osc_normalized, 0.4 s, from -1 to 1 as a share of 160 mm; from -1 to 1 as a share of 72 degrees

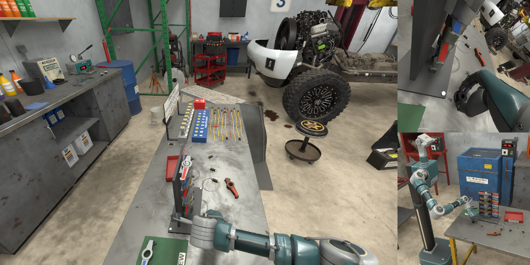R 502 -42 819, 0 0 -100, 92 -39 0, 26, tips 15 26 124, 24 67 125, 6 67 126, -10 40 66, -21 39 60. Base. Camera 143 -3 1509, 84 0 -55, 0 -100 0

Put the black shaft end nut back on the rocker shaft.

[0.000, 0.000, 0.000, 0.000, 0.000, 0.000, 0.83, 0.003, 0.050, -0.016, -0.002, -0.017, -0.007, 0.000, -0.022, -0.012, 0.000, 0.000, -0.013, 0.003, 0.000, -0.009, 0.000, 0.000, 0.000]
